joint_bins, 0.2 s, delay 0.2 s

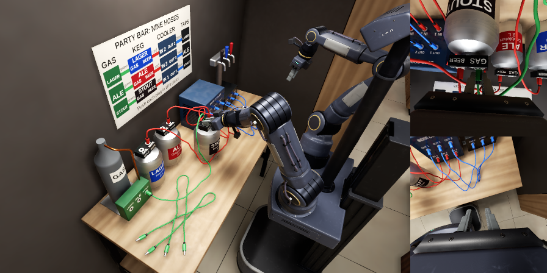R joints 44 -30 22 108 -4 78 -13, 275 -333 1163, 25 -5 -97, -21 -98 0, 31. L joints -19 30 12 117 -122 39 -61, 546 34 1024, 85 -12 -51, 14 99 0, 14. Torso joints 499. Base. Camera 106 814 1759, 36 -64 -68, -86 -50 1

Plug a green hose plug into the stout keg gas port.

128 128 128 128 128 128 128 71 128 128 128 128 130 127 127 0 128 128 128 128
